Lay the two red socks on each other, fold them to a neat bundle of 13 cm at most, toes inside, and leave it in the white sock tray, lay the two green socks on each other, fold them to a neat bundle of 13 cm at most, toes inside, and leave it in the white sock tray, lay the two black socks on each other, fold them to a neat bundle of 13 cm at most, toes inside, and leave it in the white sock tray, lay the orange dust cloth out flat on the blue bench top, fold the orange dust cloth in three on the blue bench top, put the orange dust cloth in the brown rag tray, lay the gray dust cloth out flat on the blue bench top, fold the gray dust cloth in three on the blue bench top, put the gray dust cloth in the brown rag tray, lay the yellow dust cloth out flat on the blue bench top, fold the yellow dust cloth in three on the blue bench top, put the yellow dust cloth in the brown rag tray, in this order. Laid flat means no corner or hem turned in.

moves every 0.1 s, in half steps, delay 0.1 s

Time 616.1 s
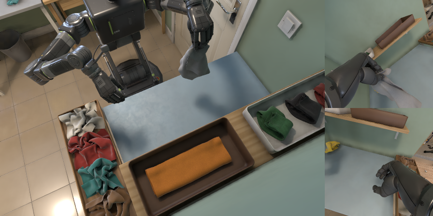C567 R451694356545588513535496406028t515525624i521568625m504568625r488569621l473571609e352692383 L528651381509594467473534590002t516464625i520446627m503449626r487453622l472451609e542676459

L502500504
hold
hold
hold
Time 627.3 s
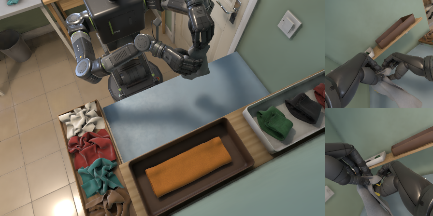C567 R530662374595530512520474406024t515527624i521566625m504567625r488567621l472569609e410692383 L528652381509594467473534590002t516464625i520446627m503449626r487453622l472451609e542677459

R494490501t500504500i500497500m500495500r500496500l500495500
R494490501t500503500i500496500m500495500r500496500l500495500
Rt500503500m500495500r500496500l500495500
R496496502t500503500i500496500m500495500r500495500l500495500
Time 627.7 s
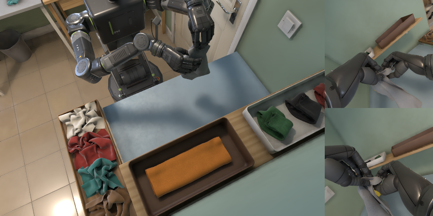C567 R529661374595530512520474406014t515532624i521562625m504560625r488561621l472562609e410691383 L528652381509594467473534590002t516464625i520446627m503449626r487453622l472451609e542677459

Rt500504500i500496500m500495500r500495500l500495500
Ri500496500m500495500r500495500l500495500
Rt499504500i500496500m500495500r500495500l500495500
Rt499504500i500496500m500495500r500495500l501495500
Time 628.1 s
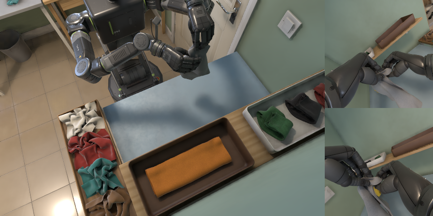C567 R529661374595530512520474406003t515536624i521557625m504553625r488555622l472555609e410691383 L528652381509594467473534590002t516464625i520446627m503449626r487453622l472451609e542677459

Rt500504500i500496500m500495500r500495500l501495500
Rt500505500i500496500m500494499r500495500l500495500
Rt500506500i500495500m500495499r500495500l500497500
Ri500495500
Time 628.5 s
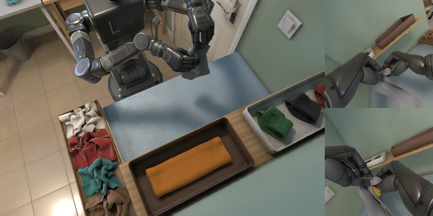C567 R529661374595530512520474406000t515537625i521554626m504550627r488549622l472550609e410691383 L528652381509594467473534590002t516464625i520446627m503449626r487453622l472451609e542677459

Rt500503499i500493499
Rt501512496i499494498m501494497
Rt502524491i498489495m501491495
Rt503535485i498484493m501489494
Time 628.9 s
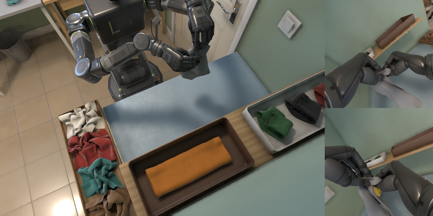C567 R529661374595530512520474406000t515537626i521552626m504550627r488547622l472549609e410691383 L528652381509594467473534590002t516464625i520446627m503449626r487453622l472451609e542677459

Rt504536484i498482492
hold
Rm502489494
hold
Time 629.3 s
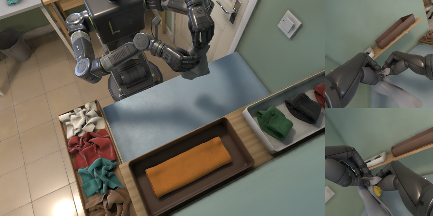C567 R529661374595530512520474406000t516541625i524553626m502549626r488547622l472549609e410691383 L528652381509594467473534590002t516464625i520446627m503449626r487453622l472451609e542677459

Ri495482492
Lt502470487i499519492m501507496r500498500l500498500
Lt500486494i501506497m501497498r499490501l499493501
L498496502t498504499i499491500m501491499r500486500l499483501
Lt497510499i495485499m500485500r500485500l500481500
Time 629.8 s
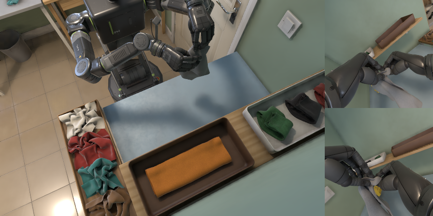C567 R529661374595530512520474406000t516542625i524553626m502549626r488546622l472549609e410691383 L528652381509594467473534590002t518465625i526447627m504447626r487450622l472449609e542677459

Lt498512500i497486499m500486500r501491499l501487499
Lt499509500i499491498r500492500l501494499
Lt500503500i500497500m500497500r500495500l501497499
Lr500496500
